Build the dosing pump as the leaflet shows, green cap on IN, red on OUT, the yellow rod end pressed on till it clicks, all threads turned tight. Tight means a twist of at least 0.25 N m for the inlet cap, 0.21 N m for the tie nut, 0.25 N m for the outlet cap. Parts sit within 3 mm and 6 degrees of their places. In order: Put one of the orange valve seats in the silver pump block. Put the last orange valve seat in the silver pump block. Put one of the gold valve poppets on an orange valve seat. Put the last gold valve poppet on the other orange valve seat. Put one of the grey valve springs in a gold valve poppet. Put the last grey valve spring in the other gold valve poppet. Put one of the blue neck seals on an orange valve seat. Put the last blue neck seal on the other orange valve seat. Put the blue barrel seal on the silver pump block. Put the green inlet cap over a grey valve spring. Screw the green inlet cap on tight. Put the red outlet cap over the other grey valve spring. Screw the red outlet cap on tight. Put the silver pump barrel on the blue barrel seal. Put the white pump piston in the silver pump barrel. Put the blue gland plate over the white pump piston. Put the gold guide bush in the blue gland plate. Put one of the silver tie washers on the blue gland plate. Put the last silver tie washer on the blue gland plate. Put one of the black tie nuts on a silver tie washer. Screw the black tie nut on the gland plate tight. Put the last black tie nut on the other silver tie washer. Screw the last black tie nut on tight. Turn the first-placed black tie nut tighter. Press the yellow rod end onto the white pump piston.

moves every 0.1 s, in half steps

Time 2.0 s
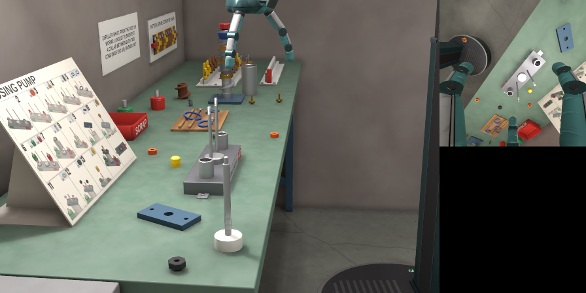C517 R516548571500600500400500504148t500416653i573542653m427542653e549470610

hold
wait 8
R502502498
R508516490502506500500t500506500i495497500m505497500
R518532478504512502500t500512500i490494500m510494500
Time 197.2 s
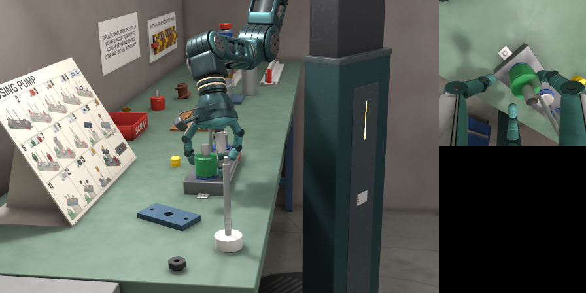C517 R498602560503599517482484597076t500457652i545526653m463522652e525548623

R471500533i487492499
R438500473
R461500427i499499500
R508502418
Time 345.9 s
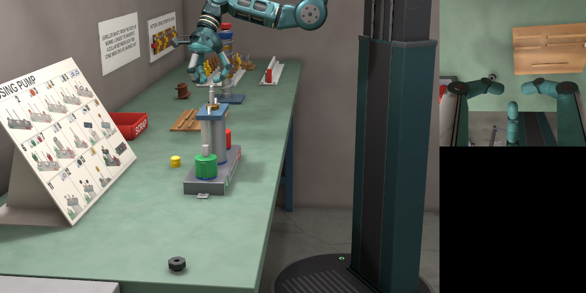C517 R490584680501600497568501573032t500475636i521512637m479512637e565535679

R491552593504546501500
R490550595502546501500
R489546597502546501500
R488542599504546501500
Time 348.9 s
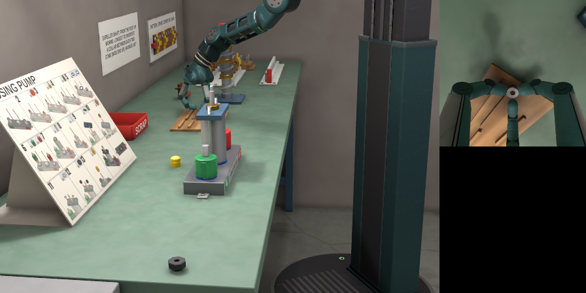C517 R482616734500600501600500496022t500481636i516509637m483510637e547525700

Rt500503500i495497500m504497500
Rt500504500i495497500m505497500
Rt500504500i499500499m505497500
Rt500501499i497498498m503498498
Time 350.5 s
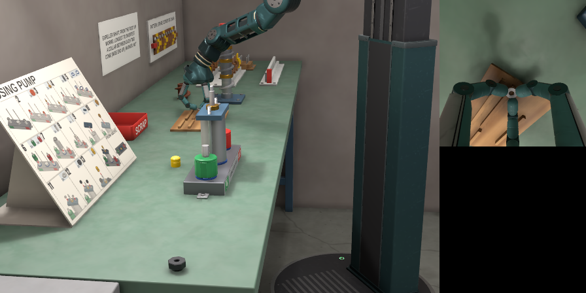C517 R482616734500600501600500496016t500482636i513507637m486508637e547525700

R498466495
R501454477500494500500
R505450450499488502500
R506450425499482502500
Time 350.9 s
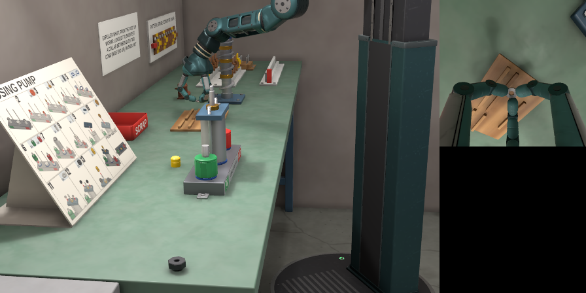C517 R482607729499600501600501500016t500482636i513507637m486508637e554530694

R507454408500478500500t500503498i496497498m504497497
R507460397500476500500t500504497i496497497m505496496
R506464395500476500500i495497497m505496496
R505468396498476499500m505496496
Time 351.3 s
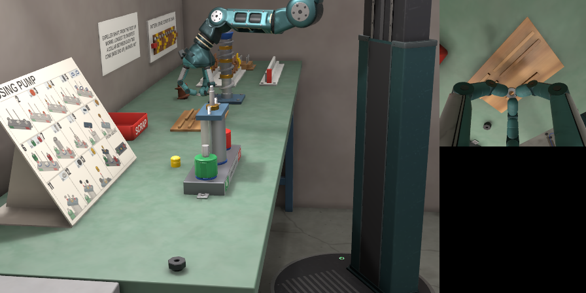C517 R484598707499600501599501517015t500482636i513507637m486508637e562534684

R505470396498478499500m505496496
R504470394498478499500m505496496
R504470394498476499500
R501468395498476499500
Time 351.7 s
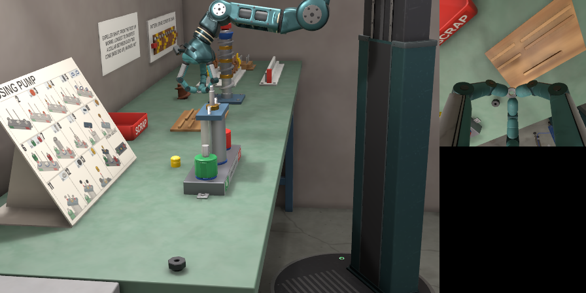C517 R485591684499600501594501534015t500482636i513507637m486508637e567536678

R501470395498476499500
R501468395498476499500
R500468397499478497500i496497498m504496497
R500468397499478497500t500503498i497497498m504496497
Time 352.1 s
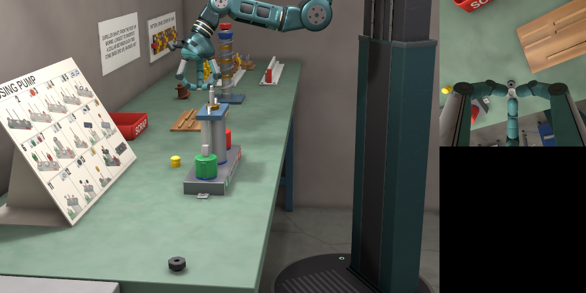C517 R485584662500600501587500550015t500482636i513507637m486508637e566535674

R501468395496476499500i497497498m503497497
R501466395496476499500m503497497
R503466396498478499500i497497497m503497497
R505466396498478499500i497497497m504496497
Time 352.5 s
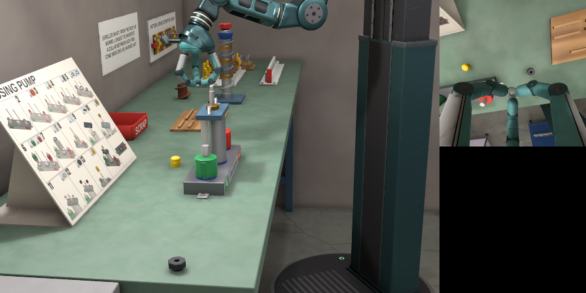C517 R486577639500600500577500564015t500482636i513507637m486508636e560534669

R507466397499476497500i497497497m503497497
R508466395499476497500i497497498m503497498
R508468395498478499500i497497498m503497498
R509470396498478499500i497497498m503497498
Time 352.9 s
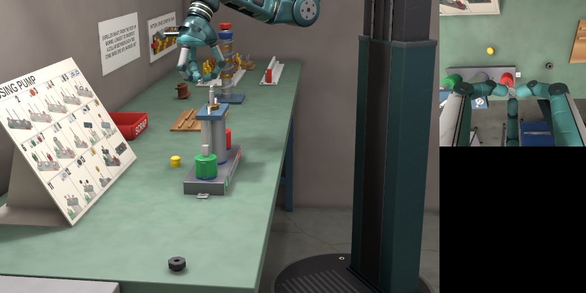C517 R487570616502600500564499577016t500482636i513507637m486508636e553530660

R509470396498476499500i497497498m503497498
R510474394497476501500i497497498m503497497
R511480392499478502500i497497498m503497497
R512492395499478502500i498497498m503497498
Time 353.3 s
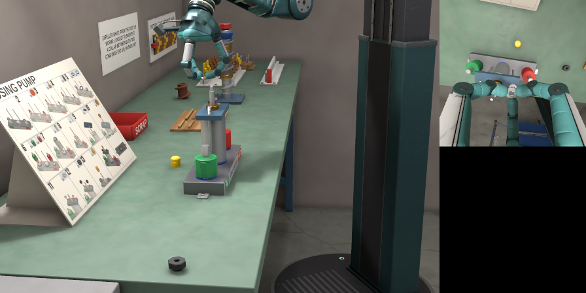C517 R489564593501600500550499587015t500482636i513507637m486508636e547524647

R512504401499478502500i497497498m503496498
R510524422499480502500i497497497m504496497
R506540447499484502500t500504498i496496497m504496497
R504546474499490502500i496496496m504495496
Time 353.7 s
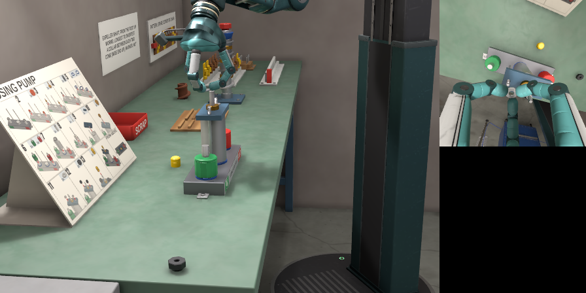C517 R492569575500600501536499593015t500482636i513507637m486508636e544518638

R501540492i496496496m504495496
R500524500i497497497m504496497
Rt500503498i498497498m503497498
Ri498497498m503496498
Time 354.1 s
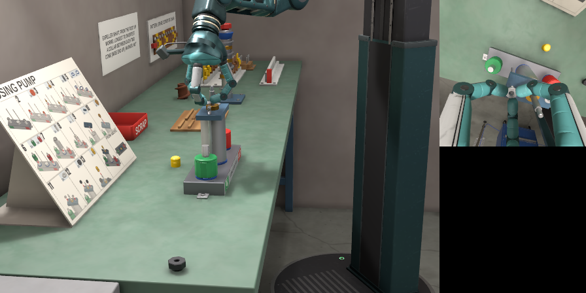C517 R492574574500600501535500594015t500482636i513507637m486508636e545518637

Ri498497498m503496498
Ri498497498m503496498
R504500501502498501500i498497498m503496497
R509500504503498503500i498497498m503496497
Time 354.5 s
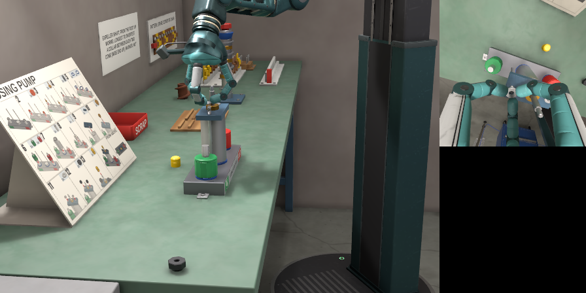C517 R492574574499600501534499594015t500482636i513507637m486508637e545518637

R507500503501500503500i498497498m503496497
Ri498497498m503496497
Ri498497498m503496497
Ri498497498m503496497
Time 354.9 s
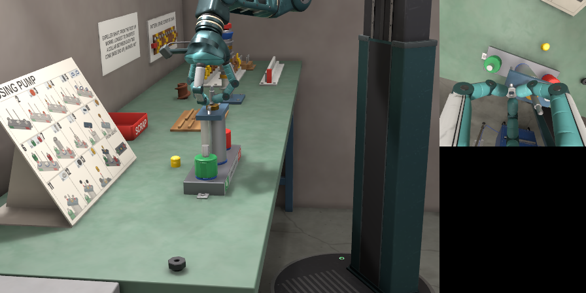C517 R493574575498600501534499594015t500482636i513507637m486508637e546519638

Ri498497499m503496498
Ri498497499m503496498
R500502500i498497498m503496497
R500508500i498497498m503496497
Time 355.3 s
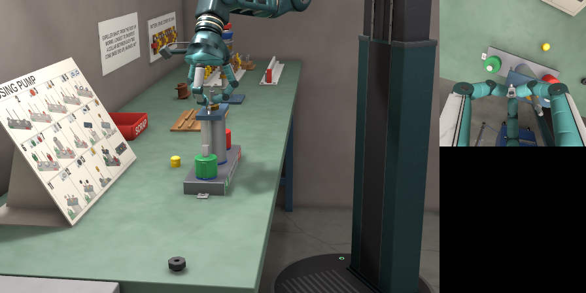C517 R493575575498600501534499594015t500482636i513507637m486508637e546519638

R500512500i498497498m503496497
R500516500i498497498m503496497
R500518500i498497498m503496497
R500520500i497497498m503496498
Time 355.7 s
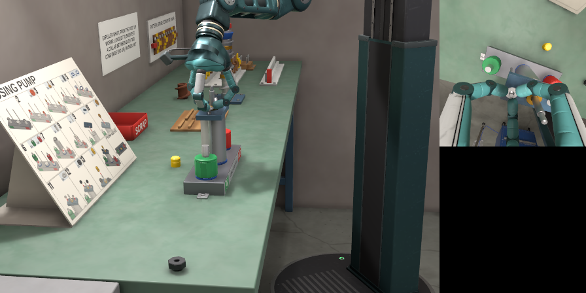C517 R493578575498600501534499594015t500482636i513507637m486508636e546519638

R500516500i498497498m503496498
R500510500i498497498m503496498
Ri498497498m503496498
Ri498497498m503496498
Ri498497498m503496498
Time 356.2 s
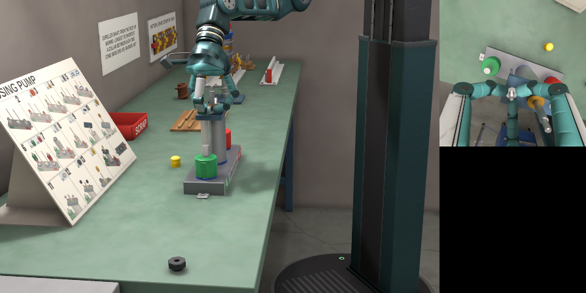C517 R493580575498600501534499594015t500482636i513507637m486508636e546519638

Ri498498498m502497498
Rt500501499i499499499m501499499
Rt500499500i501500500m499500500
Rt500498500i501501500m499501500
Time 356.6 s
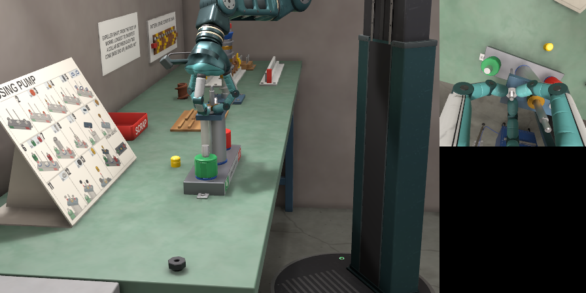C517 R493580575498600501534499594016t500482636i513507637m486508636e546519638

Rt500497500i502501500m498501500
Rt500495500i507504500m495503500
Rm495503500
hold
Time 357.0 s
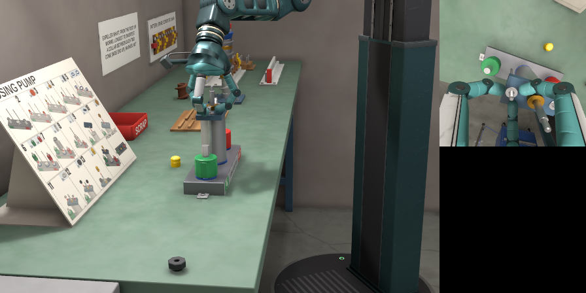C517 R493580575498600501534499594027t500477636i519511637m481511636e546519638

hold
hold
hold
R500490500
R500478500
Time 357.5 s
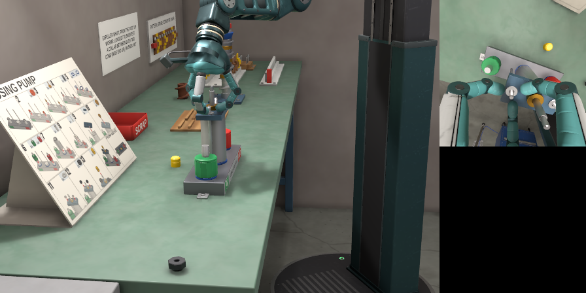C517 R493579575498600501534499594030t500477636i520511637m480511636e546519638

R500472500
R500474500
R500484500
hold
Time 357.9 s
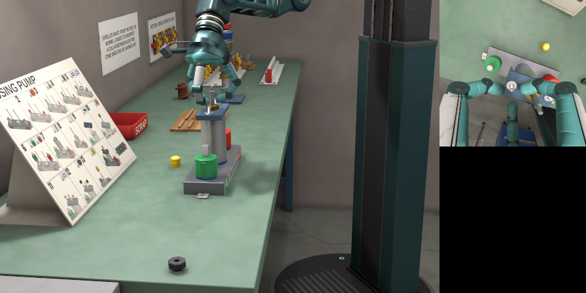C517 R493574575498600501534499594030t500477636i520511637m480511636e546519638

hold
R500500500
Rt500500501
Rt500493507i506504506m494504507
Rt500476515i522513515m478513516
Rt500454516i538522516m462522516
Rt500451509i544526509m456526509
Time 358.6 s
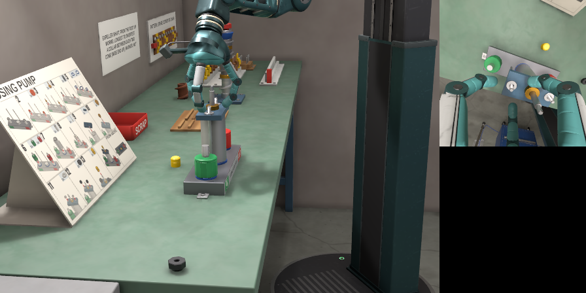C517 R493574575498600501534499594076t500452652i540523652m460523652e546519638

Rt500465501i530517501m470517501
Rt500482498i518510498m482510498
Rm493504498
hold
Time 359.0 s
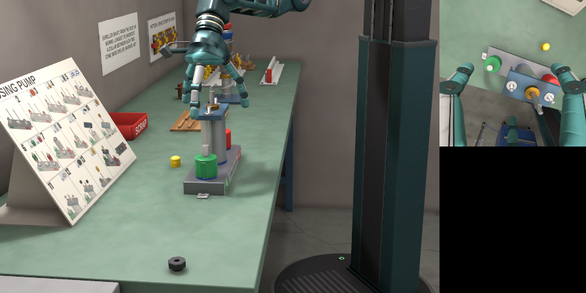C517 R493574575498600501534499594148t500416653i572542653m428541653e546519638

hold
R499480502t500506500i498499500m502499500
R499460504t500514500i493496500m507496500
R498444516t500512500i490494500m510494500
